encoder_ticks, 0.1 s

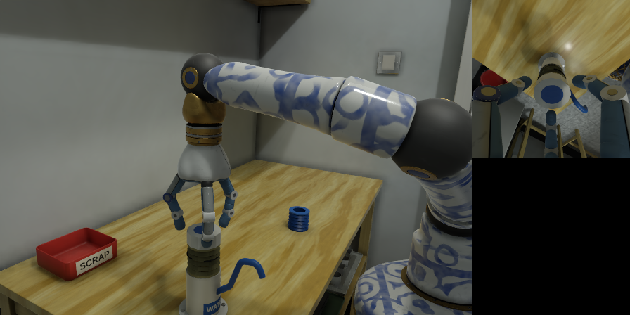R joints 111 -61 85 84 61 98 165, 511 191 167, 0 0 -100, -100 5 0, 72, tips 0 -42 147, 39 22 147, -39 22 147. Torso joints 389. Base. Camera 320 719 428, 24 -94 -24, -97 -26 3
3309,1359,3011,3001,2742,3158,3921,72,0,-42,147,39,22,147,-39,22,147,389,0,0,2048

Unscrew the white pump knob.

3309,1350,3012,3010,2752,3153,3951,63,0,-37,147,34,19,147,-34,20,147,389,0,0,2048
